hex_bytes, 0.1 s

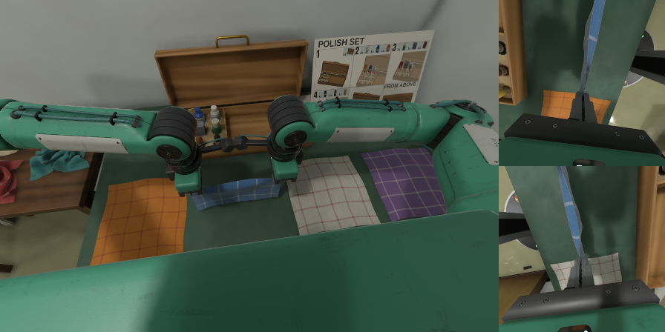R 72 491 270, 0 100 0, -13 0 99, 3. L -130 492 239, 0 100 -1, 14 -1 -99, 2. Base. Head -8 58. Camera 1413, 0 85 53, 100 0 0

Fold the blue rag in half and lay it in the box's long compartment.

800800800800800800FFF800800800800800800FFF800800800800800
